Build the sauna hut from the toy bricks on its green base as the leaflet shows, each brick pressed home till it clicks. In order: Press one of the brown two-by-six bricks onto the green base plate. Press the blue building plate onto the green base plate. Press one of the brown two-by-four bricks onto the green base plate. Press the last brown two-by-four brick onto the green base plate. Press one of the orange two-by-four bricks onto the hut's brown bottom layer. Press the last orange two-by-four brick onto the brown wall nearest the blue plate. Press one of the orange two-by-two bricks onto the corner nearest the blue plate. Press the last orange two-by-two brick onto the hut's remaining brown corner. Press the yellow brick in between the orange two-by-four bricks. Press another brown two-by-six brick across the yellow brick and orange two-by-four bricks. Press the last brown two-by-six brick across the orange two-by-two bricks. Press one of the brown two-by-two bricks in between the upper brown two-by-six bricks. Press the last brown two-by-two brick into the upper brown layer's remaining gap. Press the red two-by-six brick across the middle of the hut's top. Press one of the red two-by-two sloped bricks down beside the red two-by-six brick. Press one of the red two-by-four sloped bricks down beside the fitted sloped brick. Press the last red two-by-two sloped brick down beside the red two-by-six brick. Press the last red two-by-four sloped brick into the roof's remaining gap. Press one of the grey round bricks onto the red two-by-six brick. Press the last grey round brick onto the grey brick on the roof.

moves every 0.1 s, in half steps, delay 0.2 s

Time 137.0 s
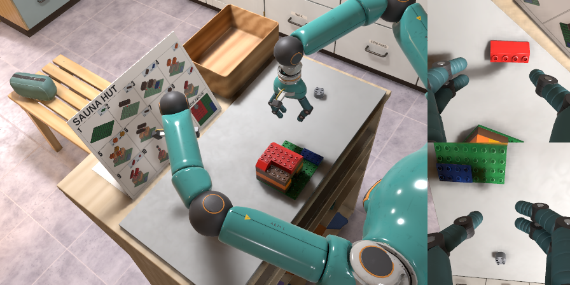C553 R528740458502600498414503552039t500471645i512528646m488528647e599678485 L451751431501600507508493599075t500547646i512454646m488455646e473699356

R568522600501492501500e586524523 L493510513503500500500
R563542593501492501500e574528518 L496512510
R555554582501492501500e565526512 L497508509
R543552563501494501500 L497506506501500501500
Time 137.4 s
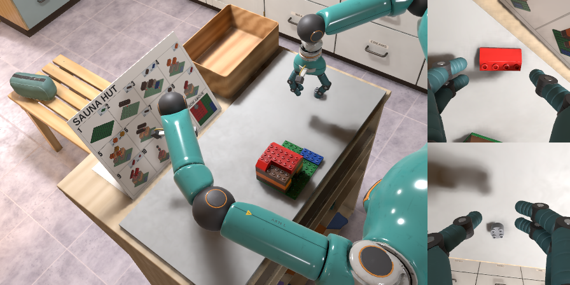C553 R543745481500600499411501546040t500471645i512528646m488528647e618684490 L449754434501600509507491599075t500547646i512454646m488455646e474700359

R528538540500496500500 L497504503
R513518518
R503506506
hold
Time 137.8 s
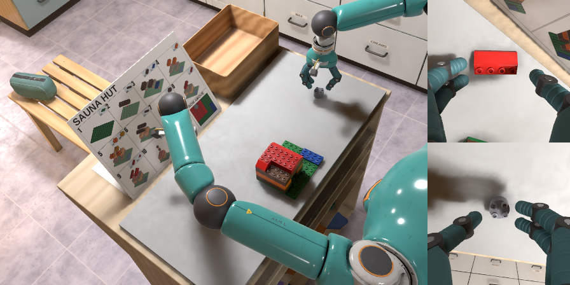C553 R552754493500600499409500542040t500471645i512528646m488528647e625688492 L449755435500600510508490599075t500547646i512454646m488455646e474701359

L500502500
hold
L500500500
L500506500
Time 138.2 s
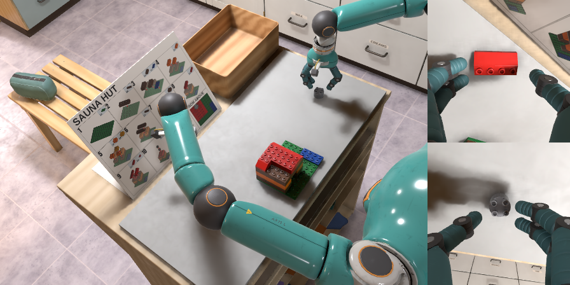C553 R552755493500600499409500542040t500471645i512528646m488528647e625688492 L448755435500600510508490599075t500547646i512454646m488455646e474701359

L500520500
L501530499t500498499i500502500m500502500
L500528500t500494499i500505500m500505500
L499520499t500495500i500505500m500505500
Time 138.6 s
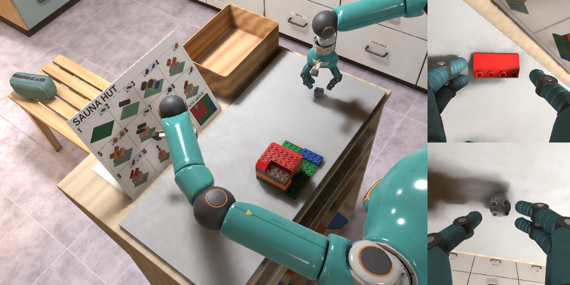C553 R552755493500600500409500542040t500471645i512528646m488528647e625688492 L449759435501600510508490599075t500546646i512454646m488455646e473703359

L500512500t500495500i500505500m500505500
L500506500t500495500i500505500m500505500
Lt500495500i500505500m500505500
Lt500500501i500505500m500501500
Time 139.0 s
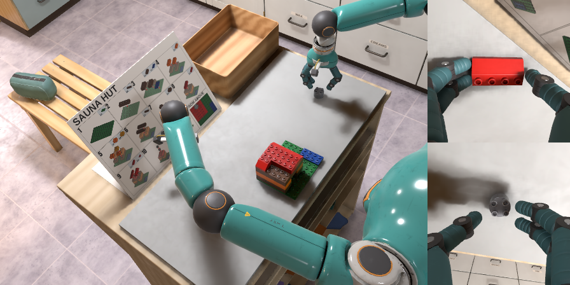C553 R552755493500600500409500542040t500471645i512528646m488528647e625688492 L448762435500600510508490599063t500540645i512460646m488461646e473704359

Lt500497500i500502500m500502500
Lt500493499i500504500m500504500
L503494500t500489498i500505499m500507499
L507482498500498500500t500490499i500506500
L527466489500488500500t500490499i500508499m500508499
L557454477499474499500
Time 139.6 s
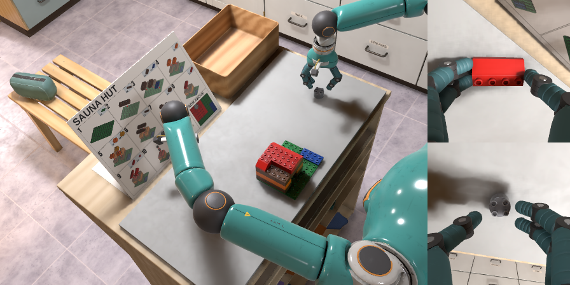C553 R552755493500600499409500542040t500471645i512528646m488528647e625688492 L449761435500600510507490599060t500539645i512462646m488462646e473703358

L583448468499464499500t500491499
L598448463499458499500
L605448459499452499500
L608448459499450499500t500490499m500510499e506448467
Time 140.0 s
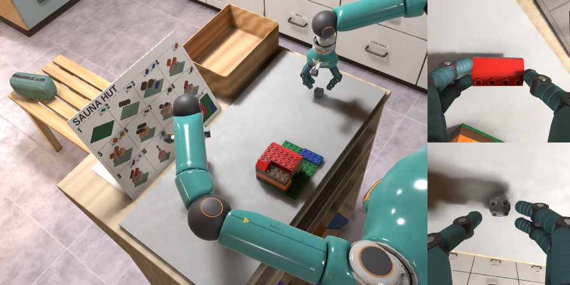C553 R552755493500600499409500542040t500471645i512528646m488528647e625688492 L463751430498600509486491599059t500538645i512462646m488462646e471695349

L608454459500452497500e509452476
L612460457500452497500e512454481
L612472457499450499500
L615486457499448499500
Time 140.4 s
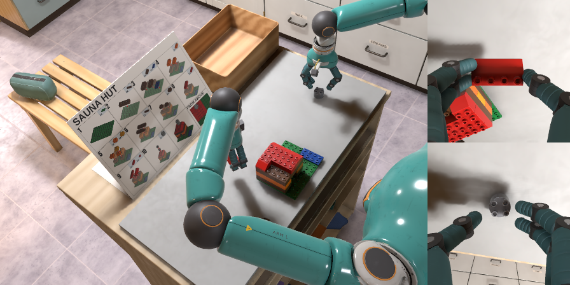C553 R552755493500600499409500542040t500471645i512528646m488528647e625688492 L486740420495600508452490587056t500537646i512466646m488461646e473684342

L599496462500456497500
L574498471500468497500
L543502483499480499500
L517508494
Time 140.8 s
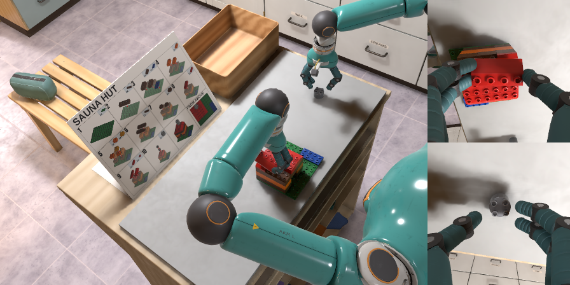C553 R552755493500600499409500542040t500471645i512528646m488528647e625688492 L509738411493600507425490565056t500537646i512466646m488461646e476678343

L504510498
hold
hold
hold
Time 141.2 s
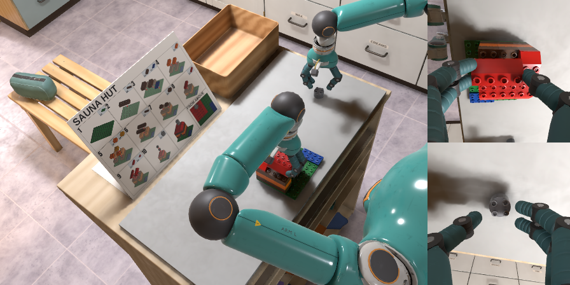C553 R552755493500600499409500542040t500471645i512528646m488528647e625688492 L513739409493600506421491560056t500537646i512466646m488461646e476678344

R500514500 L497500506476502508500
R499528499503498500500 L496502507459504517500
R500532500t500504499i500497499m500497499 L500508506475504520500e531484557
R500524500t500503500i500497500m500497500 L501514499499502518500e516486518
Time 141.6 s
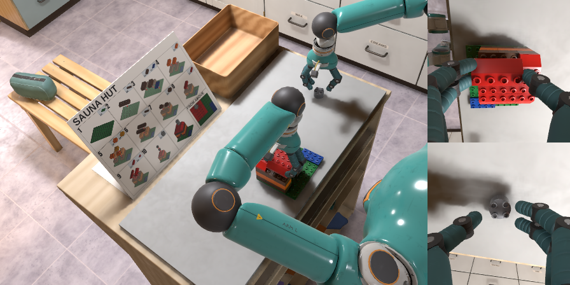C553 R552758493500600500409500542040t500471645i512528646m488528647e625689492 L512739410487599491422496563056t500537646i512466646m488461646e479677353

R500514497t500505500i500496500m500496500 L503514494510500515500e506490500
R499508499i500496501m500496501 L504516496510500512500
Rt500504500i500496500m500496500 L504516501506500508500
Rt500504500i500495500m500495500 L503514506
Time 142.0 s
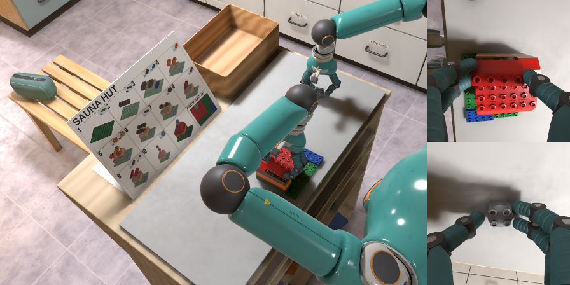C553 R552762493500600501409500542031t500475645i512524646m488524647e624690492 L512742409475597493424485563056t500537646i512466646m488462646e482674355

R500500500t500504500i500495500m500495500 L502512504t500490498i500500501m500512499
Rt500499500i500495500m500495500 L500512503
Rt500509497i500494498m500494498
Rt500519493i500488495m500487495
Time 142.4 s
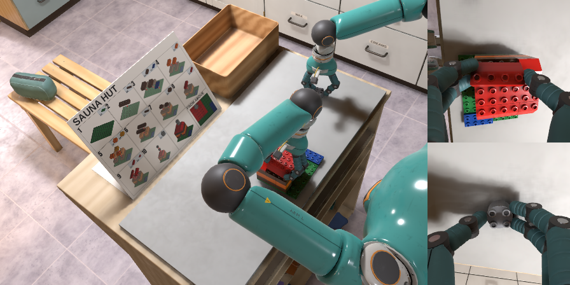C553 R552762493500600501409500542025t500477646i512520647m488520647e624690492 L512743410474596494424483563055t500537645i512468646m488461646e482675356

R500500500t500527488i500483493m500482493
Rt500525489m500482493
Rt500525489i500481493m500481493
Rm500480492 L502500504500498500500
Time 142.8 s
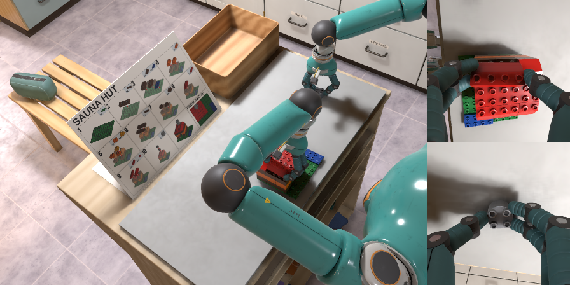C553 R552762493500600501409500542022t500480645i512519646m488519647e624690492 L512743410474596494424484563055t500537645i512468646m488461646e482675356

L502492504496498502500
L503486506483498509500
L503486506468498516500
L504492507455496521500e566484582
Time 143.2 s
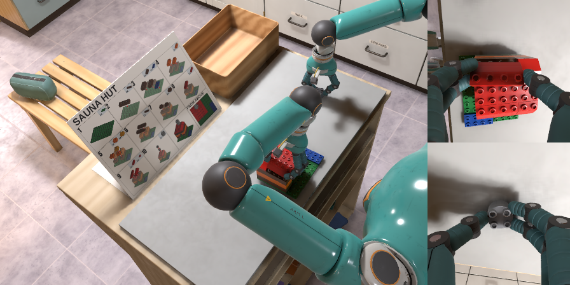C553 R552762493500600501409500542022t500480645i512519646m488519646e624690492 L512741410471595487424486563055t500536645i512467647m488461647e484674359

L504496507450496524500e587474585
L503498506458498521500e578482569
L500500503473498513500
L499500501487498507500
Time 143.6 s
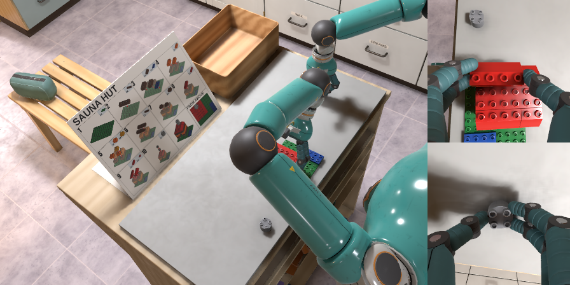C553 R552762493500600501409500542022t500480645i512519646m488519646e624690492 L513740411458579456424495565055t500536645i512467647m488461647e500670376

hold
hold
hold
L500488500
L499476501e507484493
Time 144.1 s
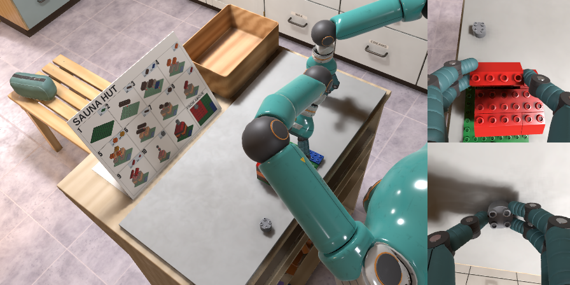C553 R552762493500600501409500542022t500480645i512519646m488519646e624690492 L513740411456575451423497564055t500536645i512467647m488461647e503671379

L485468513e511480494
L467468529e520480499
L445480552499500499500e517502514
L427496568e516522529
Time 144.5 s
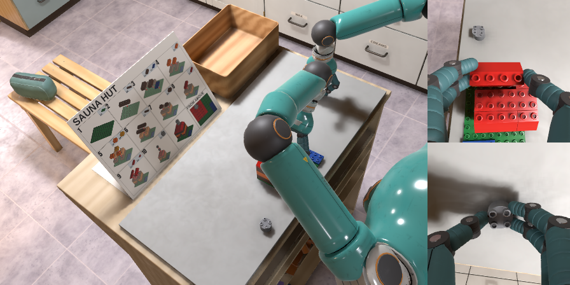C553 R552762493500600501409500542022t500480645i512519646m488519646e624690492 L510734413456576451423497564055t500536645i512467647m488461647e505667378

L421512571e519532538
L431524564e515544539
L450542547
L470558529
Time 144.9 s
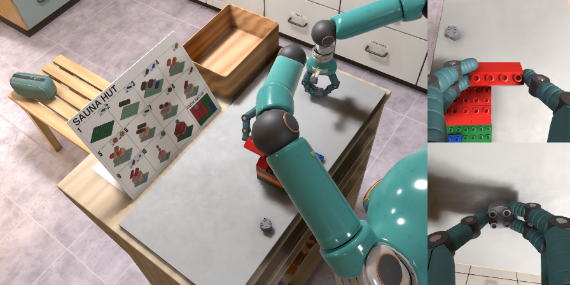C553 R552762493500600501409500542022t500480645i512519646m488519646e624690492 L495734427457576450423498564055t500536645i512467647m488461647e509675386

L483566517
L489568512501502499500
L492566509
L492564506t500492499i500504499
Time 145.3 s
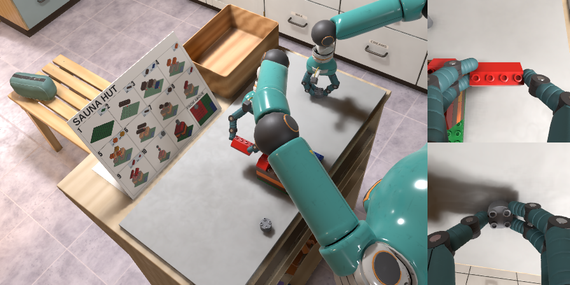C553 R552762493500600501409500542022t500480645i512519646m488519646e624690492 L489747433457576451423498564055t500536645i512467647m488461647e508685391

L493550504
L496534504
L499520504
L500514500
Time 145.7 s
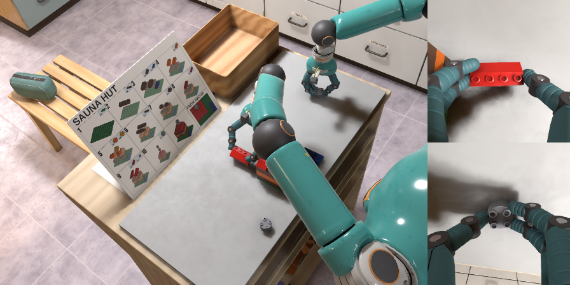C553 R552762493500600501409500542022t500480645i512519646m488519646e624690492 L487759435457576451423498564054t500536645i512470646m488461647e507692393

L500508500
hold
hold
Lt500494499m500509499
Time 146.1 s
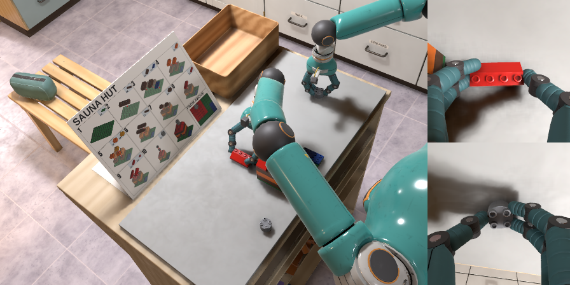C553 R552762493500600501409500542022t500480645i512519646m488519646e624690492 L487762435457576451423498564053t500536645i512471646m488461647e507693393

Lt500498500m500503500
Lt500501500i500499500m500499500
Lt500502500i500498500m500498500
Lt500503500i500496500m500497500
Lt500504500i500495500m500496500
Lt500508500i500486501m500492500
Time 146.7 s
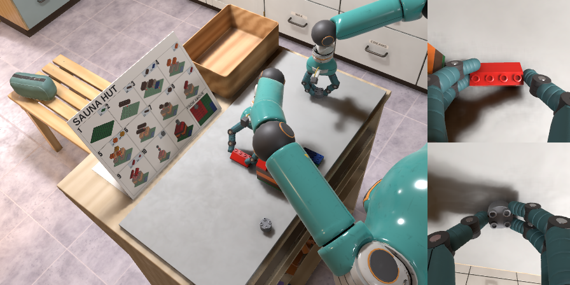C553 R552762493500600501409500542022t500480645i512519646m488519646e624690492 L487762435457576451423498564058t500539645i512469646m488458647e507693393

Lt500507500i500487501m500496500
Lm500499500
hold
hold
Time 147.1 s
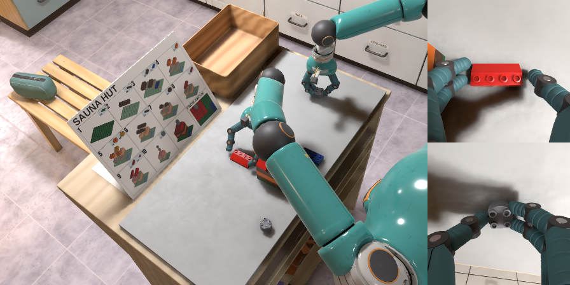C553 R552762493500600501409500542022t500480645i512519646m488519646e624690492 L487762435457576451423498564074t500546645i512456647m488453647e507693393

L500498500i500499500
L500494500
L500484500
L500472500
L500454500
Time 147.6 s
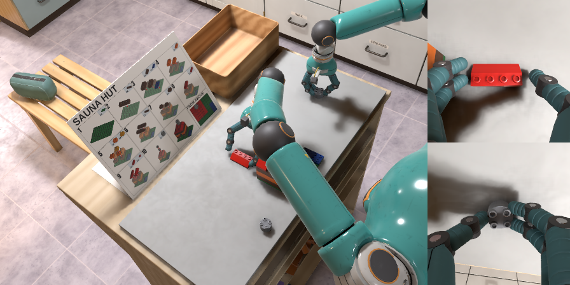C553 R552762493500600501409500542022t500480645i512519646m488519646e624690492 L487761435457576451423498564075t500546645i512455647m488453647e507692393

L499444499504500498500
L497456497518498490500
L496476496532498478500
L493498493546500466500e426454419
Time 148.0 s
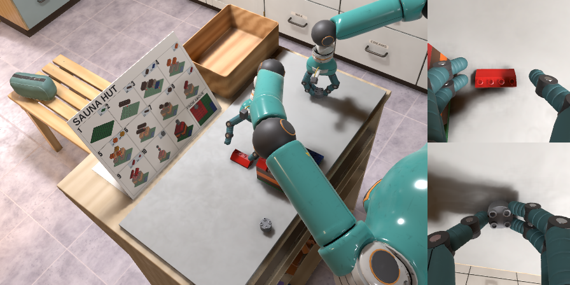C553 R552762493500600501409500542022t500480645i512519646m488519646e624690492 L487751435458578454423497564075t500547645i512455647m488453647e505685389

L493514493557498460500
L493520493561498456500
L493520493560498457500
L493518493546498466500
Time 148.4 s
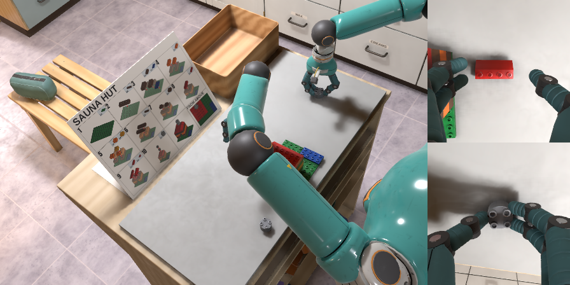C553 R552762493500600501409500542022t500480645i512519646m488519646e624690492 L486751435482597487422494562075t500547645i512455647m488453647e486678367

L496512496530500477500
L497508500517500488500
hold
L500500500
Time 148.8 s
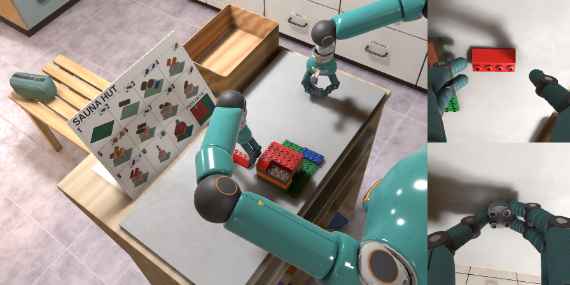C553 R552762493500600501409500542022t500480645i512519646m488519646e624690492 L486754434504598517420493559075t500547645i512455647m488453647e476682351

hold
hold
L503506497
L507510496
L506518497
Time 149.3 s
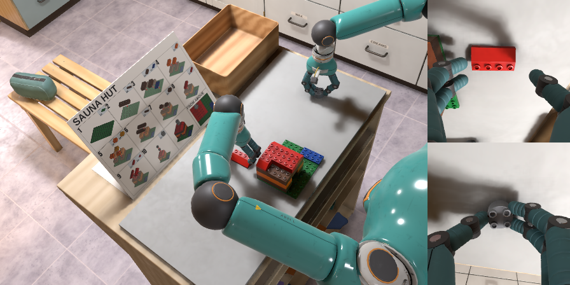C553 R552762493500600501409500542022t500480645i512519646m488519646e624690492 L486755434504598518420493559075t500547645i512455647m488453647e476682351

L501522499t500498500i500502500m500503500
L501524499t500496500i500503500m500502500
L500522500t500497500m500502500
L500516500t500495500i500505500m500505500
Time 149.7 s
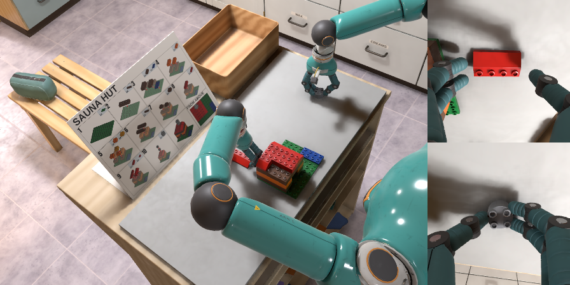C553 R552762493500600501409500542022t500480645i512519646m488519646e624690492 L487759434504598518419493559072t500545645i512456647m488455647e475684351

L500510500t500495500i500505500
Lt500495500i500505500m500505500
Lt500495500i500505500m500505500
Lt500501500i500501500m500505500
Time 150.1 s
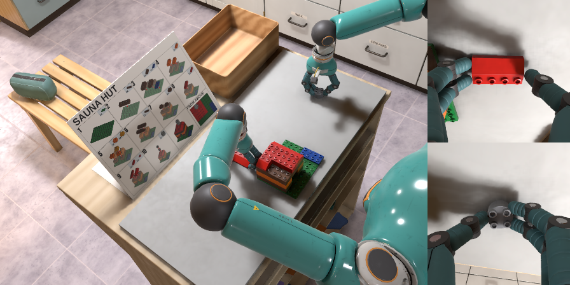C553 R552762493500600501409500542022t500480645i512519646m488519646e624690492 L487762434504598518420493559062t500540645i512461647m488460647e475685351

Lt500499500m500501500
L500498500t500495499i500503499m500502499
L500486500t500491499i500506499m500504499
L500468500t500490499i500507499m500506499
L500448500
L501434499t500490499i500508500m500507500e511468491
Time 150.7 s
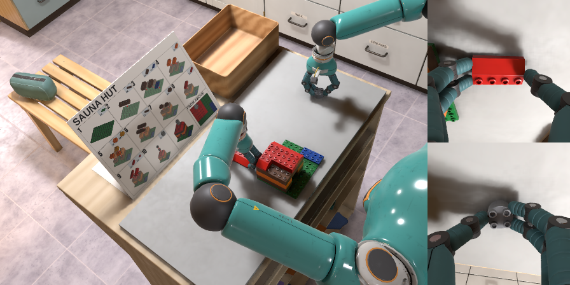C553 R552762493500600501409500542022t500480645i512519646m488519646e624690492 L487760434504598518420493559060t500539645i512462646m488461647e475684351

L507426493i500508499e512462484
L519424482t500491499m500508499
L543436461
L565450440
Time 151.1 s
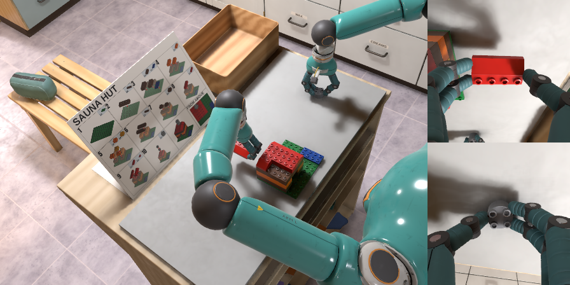C553 R552762493500600501409500542022t500480645i512519646m488519646e624690492 L488745432504598518420492559059t500538645i512462647m488461647e478676347

L581474426
L590494420497498500500e510468449
L573504434
L550508456
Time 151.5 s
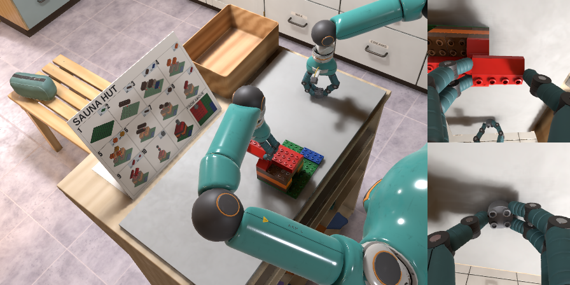C553 R552762493500600501409500542022t500480645i512519646m488519646e624690492 L503736418503598518419492559059t500538646i512462646m488462647e479669336

L525512477
L507512493
hold
Rt500523490i500481492m500479491 L500502500499502499500
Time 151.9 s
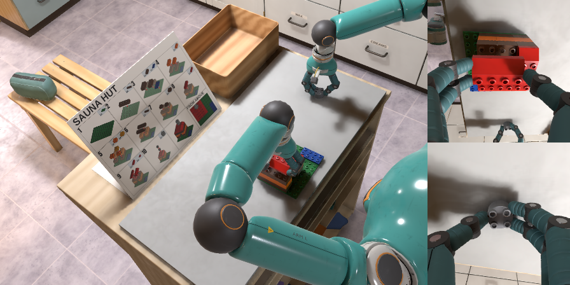C553 R552762493500600501409500542022t500480645i512519646m488519646e624690492 L512738410503598517419492558059t500538646i512462646m488462647e480668333

hold
hold
L501510499507500510500
L501520496515498517500
